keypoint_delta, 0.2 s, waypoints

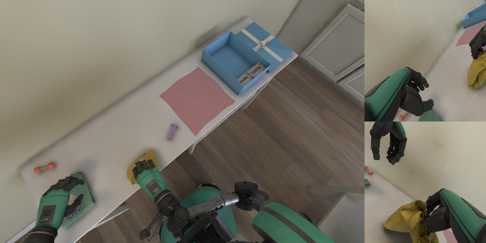R -153 646 39, -40 77 50, -50 -64 59, 2, tips 16 41 122, 21 58 125, 4 57 125, -13 53 122, -27 55 109. L -339 595 -30, -1 95 32, 8 32 -94, 30, tips 15 -24 125, 21 -69 126, 4 -70 125, -12 -70 122, -27 -72 109. Base. Camera 759, 1 94 34, 100 -1 0

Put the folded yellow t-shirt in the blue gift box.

R492463518494492507498496501t500510496i500492497m500497499r500501500l500501500 L501500501499502495498499504t500501500i500499500m500500500r500500500l500500500 B501500500
